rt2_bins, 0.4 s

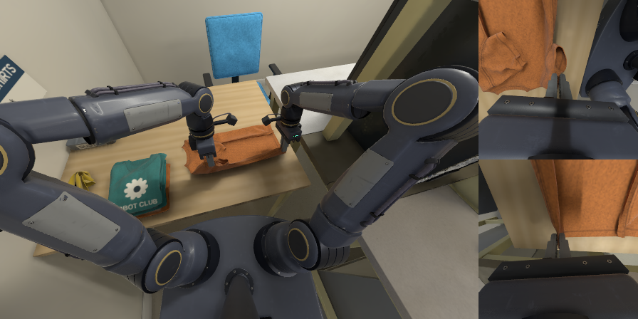R 412 -222 52, -18 -3 -98, 97 17 -19, 4. L 328 66 121, -18 -3 -98, -97 -16 19, 4. Base. Head -5 58. Camera 41 -6 585, 53 -5 -85, -9 -100 0

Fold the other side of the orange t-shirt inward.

0 142 131 130 126 146 128 240 165 134 133 124 146 128 240 128 128 128 128 128
